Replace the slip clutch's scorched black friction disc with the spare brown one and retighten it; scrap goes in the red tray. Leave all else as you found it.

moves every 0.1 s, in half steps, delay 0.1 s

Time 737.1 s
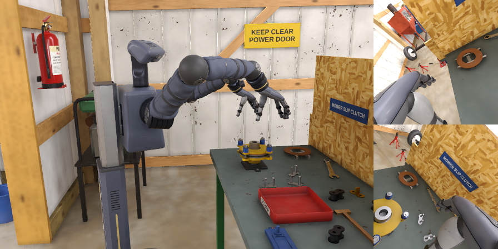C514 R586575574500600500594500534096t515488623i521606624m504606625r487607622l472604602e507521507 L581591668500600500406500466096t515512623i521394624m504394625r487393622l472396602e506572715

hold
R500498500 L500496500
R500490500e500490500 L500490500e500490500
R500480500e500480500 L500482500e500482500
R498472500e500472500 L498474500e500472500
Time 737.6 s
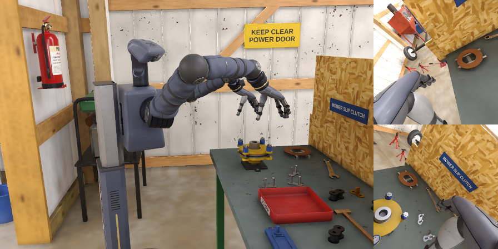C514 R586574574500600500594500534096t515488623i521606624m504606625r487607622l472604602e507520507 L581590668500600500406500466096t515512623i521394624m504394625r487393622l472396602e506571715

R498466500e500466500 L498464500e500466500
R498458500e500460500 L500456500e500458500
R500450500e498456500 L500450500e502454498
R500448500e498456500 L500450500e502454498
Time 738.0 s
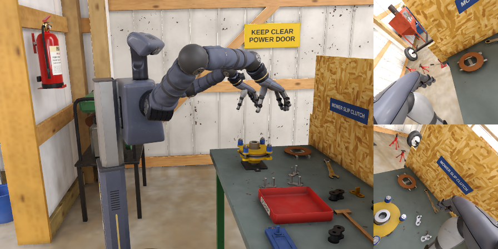C514 R586567574500600500594500534096t515488623i521606624m504606625r487607622l472604602e507513507 L581583668500600500406500466096t515512623i521394624m504394625r487393622l472396602e506564715

R500454500e500458500 L500456500e500458500
R500460500e500458500 L498460500e500460500
R500460500e500460500 L498460500e500460500
R500458500e500460500 L500458500e500458500
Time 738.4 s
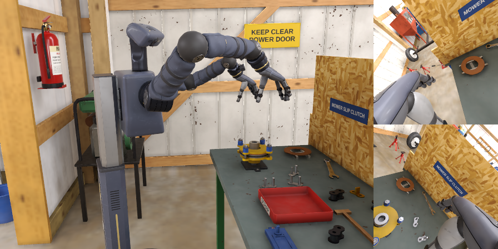C514 R586556574500600500594500534096t515488623i521606624m504606625r487607622l472604602e507503508 L581571668500600500406500466096t515512623i521394624m504394625r487393622l472396602e506554714

R500458500e500460500 L500458500e500458500
R500460500e500460500 L500460500e500460500
R500462500e500460500 L500462500e500462500
R500460500e500460500 L500460500e500460500
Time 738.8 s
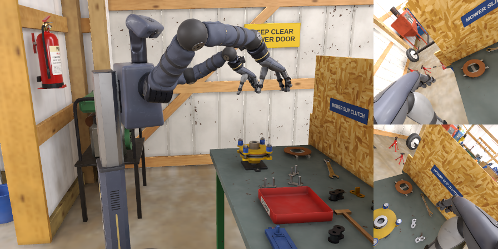C514 R586546574500600500594500534096t515488623i521606624m504606625r487607622l472604602e507495508 L581562668500600500406500466096t515512623i521394624m504394625r487393622l472396602e506545714

R498460500e500460500 L500460500e500460500
R498462500e500460500 L498462500e500462500
R500460500e500460500 L498460500e500460500
R500460500e500460500 L500460500e500460500
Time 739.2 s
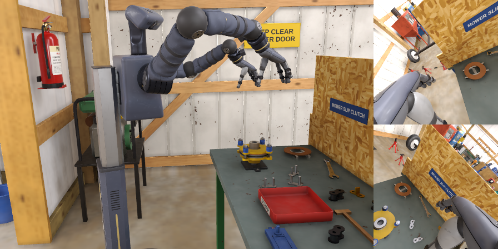C514 R586538574500600500594500534096t515488623i521606624m504606625r487607622l472604602e507486508 L581553668500600500406500466096t515512623i521394624m504394625r487393622l472396602e506536714

R500458500e500460500 L500460500e500460500
R500462500e500460500 L500462500e500462500
R500462500e500460500 L500462500e500460500
R498458500e500460500 L500458500e500460500
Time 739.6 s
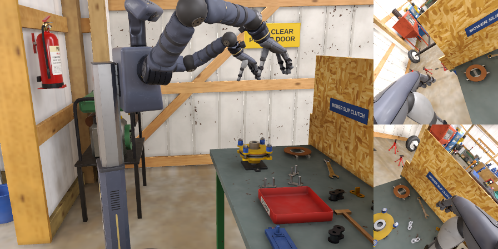C514 R586529574500600500594500534096t515488623i521606624m504606625r487607622l472604602e507477508 L581545668500600500406500466096t515512623i521394624m504394625r487393622l472396602e506527714

R498458500e500460500 L498458500e500460500
R500460500e502460500 L498460500e500460500
R500460500e502458500 L500460500e500458500
R500456502e500456500 L500456500e500456500
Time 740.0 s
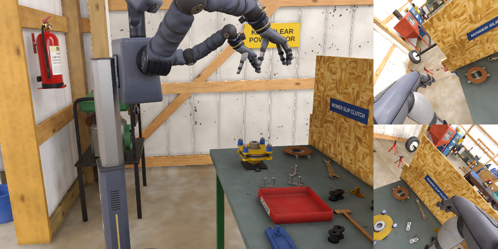C514 R586520574500600500594500534096t515488623i521606624m504606625r487607622l472604602e507468508 L581536668500600500406500466096t515512623i521394624m504394625r487393622l472396602e506519714

R500458500e500458500 L500458500e500458500
R500464500e500460500 L500464500e498462502
R498472500e502464500 L500474500e498468502
R498482500e502474500 L498482500e498478502
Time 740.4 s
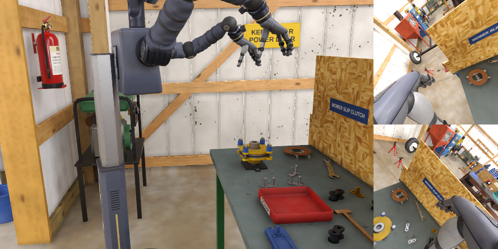C514 R586511574500600500594500534096t515488623i521606624m504606625r487607622l472604602e507459508 L581527668500600500406500466096t515512623i521394624m504394625r487393622l472396602e506509715

R500492500
hold
hold
L502496500
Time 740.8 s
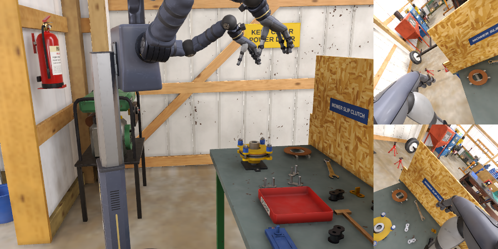C514 R586510574500600500594500534096t515488623i521606624m504606625r487607622l472604602e507456507 L580526668500600500406500466096t515512623i521394624m504394625r487393622l472396602e506507715

hold
hold
B496500497
B487500491
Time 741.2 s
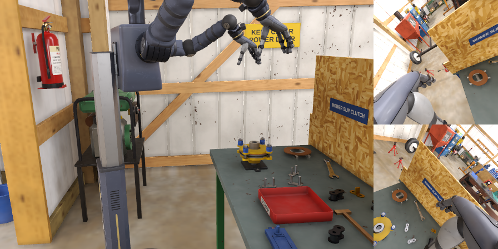C514 R586510574500600500594500534096t515488623i521606624m504606625r487607622l472604602e507456507 L581526668500600500406500466096t515512623i521394624m504394625r487393622l472396602e506506715

B475500483
B464501476
B454501469
B447502464
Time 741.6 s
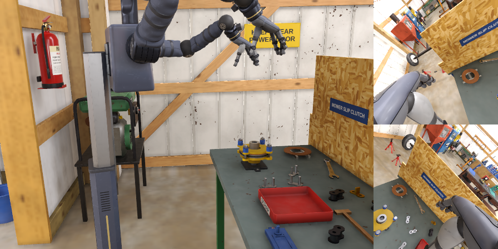C514 R577511565499600500596501530096t515488623i521606624m504606625r487607622l472604602e493455501 L576527659499600500405499470096t515512623i521394624m504394625r487393622l472396602e501506708

R489494494 L489494496 B441502460
R496498499 B437502458
B435502458
B436503458
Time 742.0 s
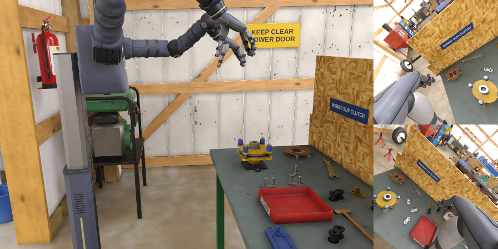C514 R539510538500600500599500517096t515488623i521606624m504606625r487607622l472604602e455456488 L551526631500600500401500483096t515512623i521394624m504394625r487393622l472396602e488506693

B439502459
B444502464
L502500502 B451502468
B460501474
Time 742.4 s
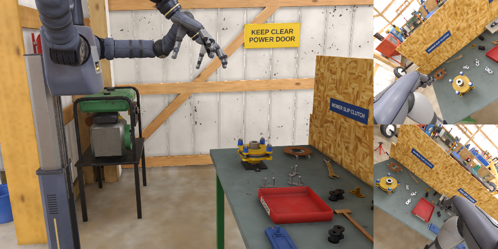C514 R507510520500600500600500506096t515488623i521606624m504606625r487607622l472604602e414456479 L529525612500600500400500494096t515512623i521394624m504394625r487393622l472396602e472506678

R509502506 L509504504 B471501482
R514502507 L512504508 B483501489
R513504505 L511506506 B494500495
B504500495
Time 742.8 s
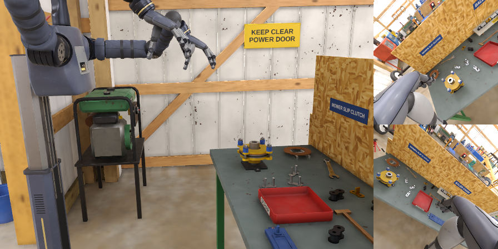C514 R488509512501600500600499499096t515488623i521606624m504606625r487607622l472604602e393456477 L515525602500600500400500500096t515512623i521394624m504394625r487393622l472396602e463506672

B514500486
L506502499 B523500475
R503502495 B531499464
R503502493 L505502493 B538499455
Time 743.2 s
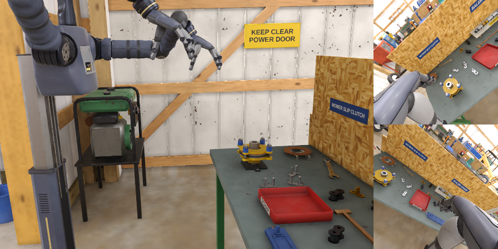C514 R491510509500600500600500496096t515488623i521606624m504606625r487607622l472604602e394456476 L521525597500600500400500504096t515512623i521394624m504394625r487393622l472396602e470507669

B545498449
L503502495 B552498444
R504502497 B557497438
L504502497 B561496433
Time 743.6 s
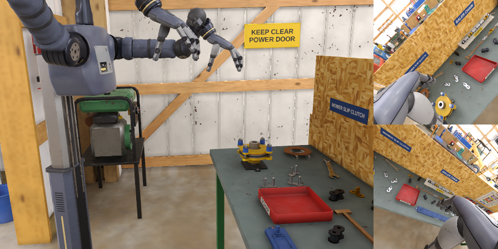C514 R495510486500600500598500479096t515488623i521606624m504606625r487607622l472604602e394456471 L541525568500600500402500521096t515512623i521394624m504394625r487393622l472396602e499507650

B564496430
B565496430
B565496429
B565495429
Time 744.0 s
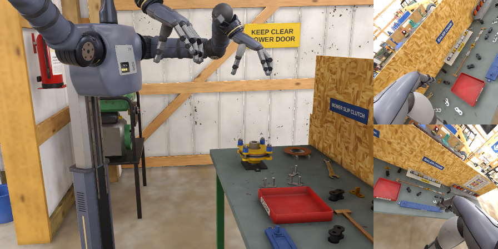C514 R497510457500600500591500458096t515488623i521606624m504606625r487607622l472604602e394456465 L558526527500600500409500541096t515512623i521394624m504394625r487393622l472396602e534507618

B563496431
B560496436
B556496441
B551497446
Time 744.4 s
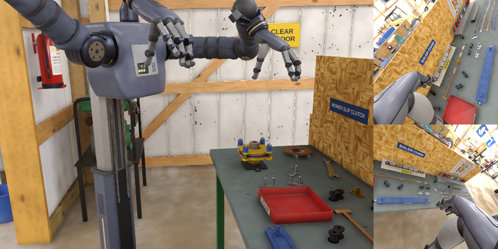C514 R491510430500600500580500440096t515488623i521606624m504606625r487607622l472604602e392456459 L566526485500600500420500559096t515512623i521394624m504394625r487393622l472396602e561506579

L496496503 B544497454
B536498462
B528498471
R497496507 B520499480
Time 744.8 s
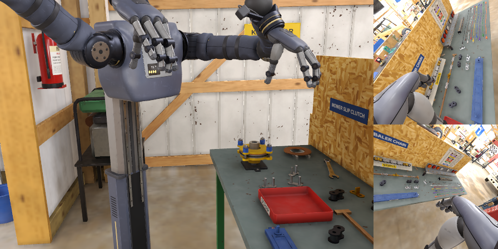C514 R485510412500600500571500430096t515488623i521606624m504606625r487607622l472604602e390456455 L567526457500600501429499570096t515512623i521394624m504394625r487393622l472396602e576506547

R500496508 L498496509 B512499488
R502496508 L500498508
hold
L499498506
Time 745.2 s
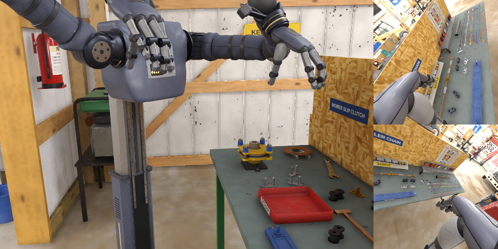C514 R484510408500600500569500428096t515488623i521606624m504606625r487607622l472604602e391456453 L567526451500600500431500572096t515512623i521394624m504394625r487393622l472396602e579506539

hold
hold
hold
hold
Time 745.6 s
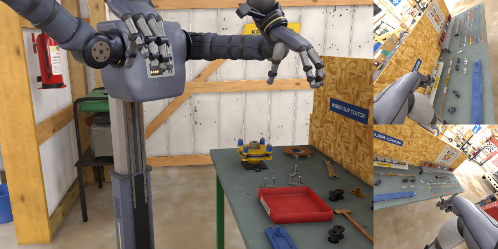C514 R483510409500600500569500428096t515488623i521606624m504606625r487607622l472604602e390455453 L566525452500600500431500572096t515512623i521394624m504394625r487393622l472396602e579507539

hold
hold
L498498502
hold
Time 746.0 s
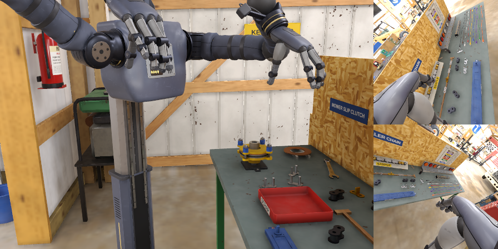C514 R483510409500600500569500428096t515488623i521606624m504606625r487607622l472604602e390455454 L567526451500600500431500572096t515512623i521394624m504394625r487393622l472396602e579507539

Li499500500m500513500r500505501
Li497500500m500539491r500528499l501515506
Li495500500m501557468r501560477l505546502
L500500502i495500500m502547454r502559452l507563478
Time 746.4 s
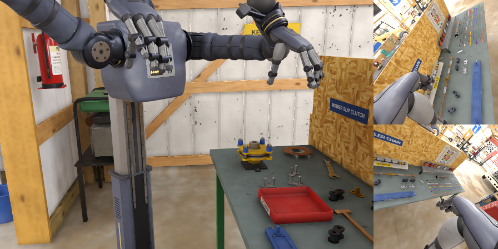C514 R483510409500600500569500428096t515488623i521606624m504606625r487607622l472604602e390455454 L566526451500600500431500572095t515512623i520394624m504410624r487402623l472399604e579507539

Lm502523460r504534447l506548454
Lr503508467l504519457
Lm501501492r500500488l500501478
Ll501500496
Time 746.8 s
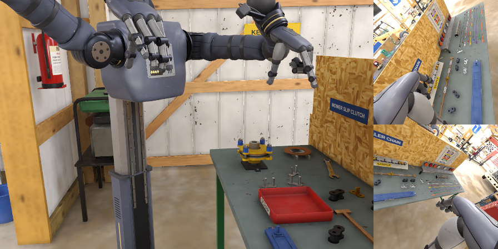C514 R483510409500600500569500428096t515488623i521606624m504606625r487607622l472604602e390455454 L566526451500600500431500572072t515512623i515395624m506456576r490460568l479462564e579507539

Lm500500499l501500497
Lr500500499l501500498
Ll500499498
hold
L506504507t500494502i500512502
L516516525500496500500t500488502i500517502
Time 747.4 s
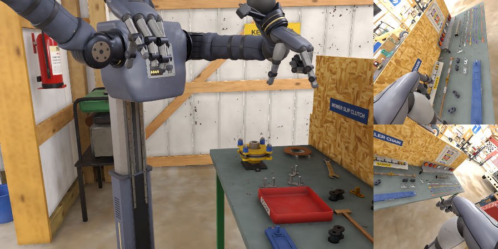C514 R483510409500600500569500428096t515488623i521606624m504606625r487607622l472604602e390455454 L567526451500600500431500572072t515512623i515395624m506456574r490460566l479461560e579507539

L528528545500492500500t500489501i500516501
L540540563500490500500t500489500i500511500
L548548576500490500500t500491499i500511500
L549552580500490500500t500490500i500512500
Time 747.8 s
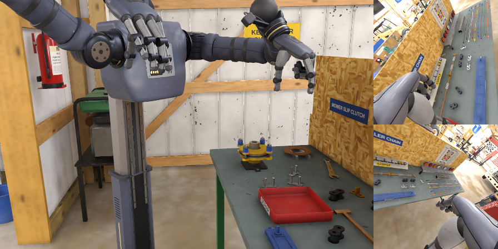C514 R483510409500600500569500428096t515488623i521606624m504606625r487607622l472604602e390456454 L572531460500600500427500569050t515500625i515413625m506456574r490460566l479461560e584511547

L549550578500488500500t500489500i500511500e528528586
L547550576502488502500t500489500i500505500e521524583
L547552576502488502500t500490500i500504500e516526585
L547550578500488500500t500501500i500503500e513520589
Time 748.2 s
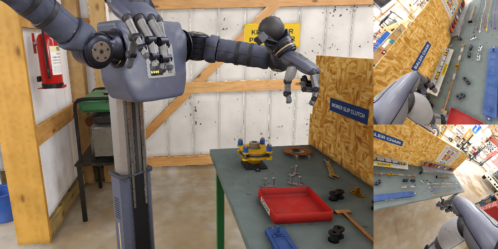C514 R483510409500600500569500428096t515488623i521606624m504606625r487607622l472604602e390455453 L582541475500600500422501563033t515489625i515425626m506456574r490460566l479461560e590518566

L547550578500488500500t500493499i501513498m500500498r500500499l500500498
L549550578500488500500t500496500i500501500m499500500r499500500l500500499
L549550578500488500500t500489498i500507498m500500499r500500499
L549550578500488500500t500499500i499494500m500500501r500500501l500500501
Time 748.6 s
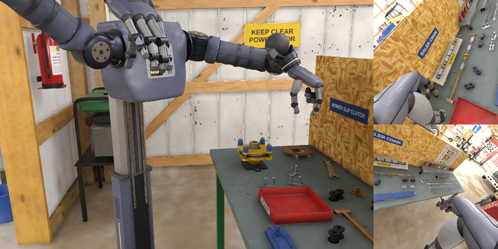C514 R483510409500600500569500428096t515488623i521606624m504606625r487607622l472604602e390456454 L593554494500600500416500555020t515480624i516434625m506456573r490460565l479461559e592523585

L548550576500490500500
L547550576500490500500i500494501
L547550578502488500500e484490579
L549550578502488500500e482484571
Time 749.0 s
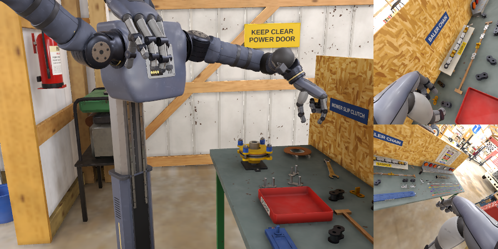C514 R483510409500600500569500428096t515488623i521606624m504606625r487607622l472604602e390456454 L603564509500600500413500549021t515478624i515429625m506456574r490460566l478461560e589524604

L549552578500488500500e481482565
L547552578500488500500
L548550576500488500500
L548550576500488500500
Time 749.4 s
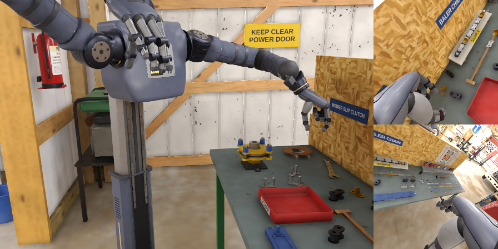C514 R483510409500600500569500428096t515488623i521606624m504606625r487607622l472604602e390456454 L615576528500600500408500539022t515479624i516428625m506456574r490460566l478461560e585520619

L547550578500488500500
L547550578500488500500
L549550578500488498500
L549550578500488498500
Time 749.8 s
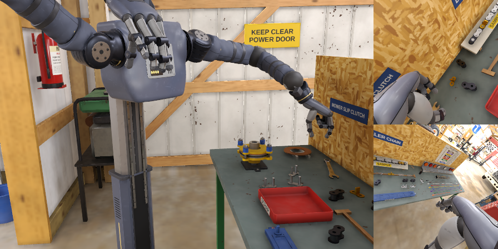C514 R483510409500600500569500428096t515488623i521606624m504606625r487607622l472604602e390456454 L624586543500600500405500532022t515479624i516428625m506456574r490460566l478461560e581517628

L549550578500488500500
L547550576500488500500
L547550576500488500500
L549550578500488500500
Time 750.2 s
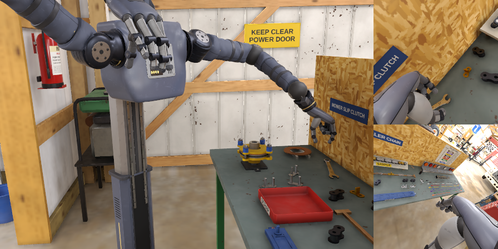C514 R483510409500600500569500428096t515488623i521606624m504606625r487607622l472604602e390456453 L636599562500600500403500522022t515479624i516428625m506456574r490460566l478461560e578515633

L549550578500488498500
L547550576500488498500
L547550576500488500500
L546550574500490500500
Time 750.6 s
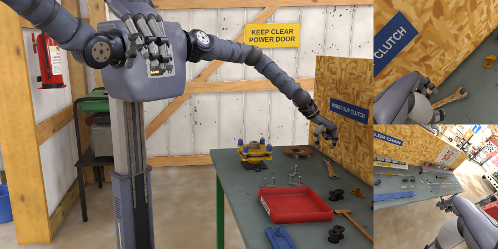C514 R483510409500600500569500428096t515488623i521606624m504606625r487607622l472604602e390456453 L647610579500600500401500513022t515479624i516428625m506456574r490460566l478461560e578517633

L543544569502490500500
L534534554502492500500e508518482
L524522538500494498500
L512510516
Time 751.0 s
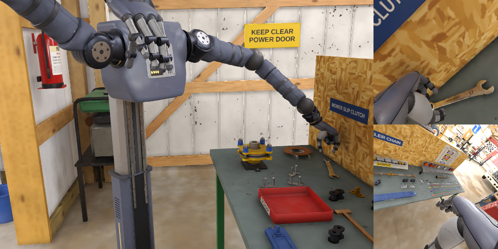C514 R483510409500600500569500428096t515488623i521606624m504606625r487607622l472604602e390456453 L656620594499600500400499506022t515479624i516428625m506456574r490460566l478461560e579521630

hold
hold
L500498500
L502508500
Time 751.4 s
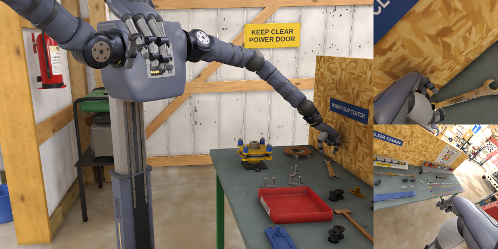C514 R483510409500600500569500428096t515488623i521606624m504606625r487607622l472604602e390456453 L657621596500600500400500505022t515479624i516428625m506456574r490460566l478461560e579522629

L504532499
L502554500
L502560500
L502552500
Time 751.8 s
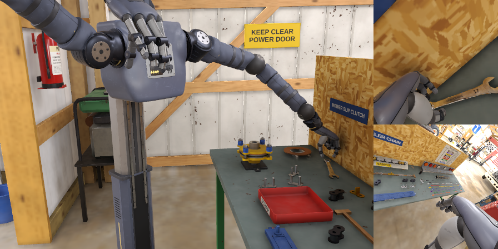C514 R483510409500600500569500428096t515488623i521606624m504606625r487607622l472604602e390456453 L658627596500600499400500505022t515479624i516428625m506456574r490460566l478461560e580527626

L498536500
L492520502
L482506504
L477500505
